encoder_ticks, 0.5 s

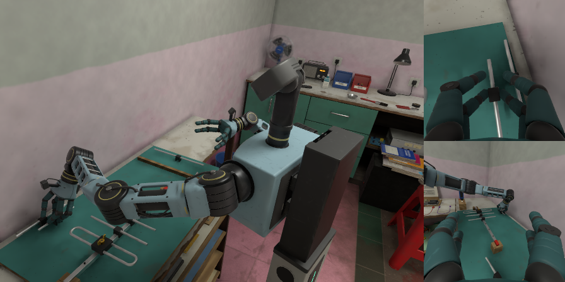R joints 3 50 -2 134 118 -51 34, 386 -80 278, 19 98 -7, 98 -18 12, 112, tips 19 -66 131, 19 66 131, -19 66 131, -19 -66 131. L joints 69 40 -68 58 -141 98 16, 581 465 63, -3 56 -83, 100 6 0, 26, tips 19 22 131, 19 -21 131, -19 -16 131, -19 15 130. Torso joints 612. Base. Camera -279 718 804, 55 -69 -47, -75 -66 9
2085,2620,2026,3568,3394,1471,2437,112,19,-66,131,19,66,131,-19,66,131,-19,-66,131,2828,2504,1276,2703,449,3161,2234,26,19,22,131,19,-21,131,-19,-16,131,-19,15,130,612,0,0,2048

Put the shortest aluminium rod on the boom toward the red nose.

2086,2620,2026,3567,3394,1471,2437,112,19,-66,131,19,66,131,-19,66,131,-19,-66,131,2802,2635,1272,3141,486,3226,2196,27,19,22,131,19,-21,131,-19,0,124,-19,0,124,612,0,0,2048
